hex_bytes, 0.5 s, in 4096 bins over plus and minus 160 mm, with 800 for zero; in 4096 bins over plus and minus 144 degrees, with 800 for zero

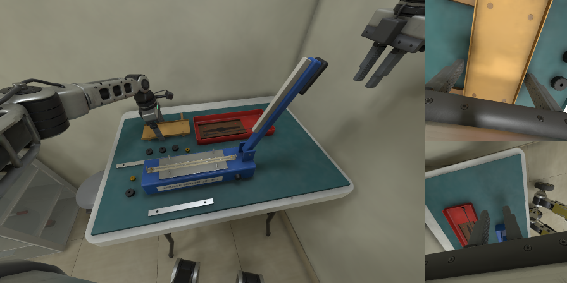R 358 171 361, 0 100 0, 19 0 -98, 24. L -220 464 511, 15 99 3, 19 0 -98, 104. Base. Head 9 47. Camera 495, 0 73 68, 100 0 0

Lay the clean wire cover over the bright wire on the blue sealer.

800800800800800800C8A8097FB79F7F97FF800380800800800800800
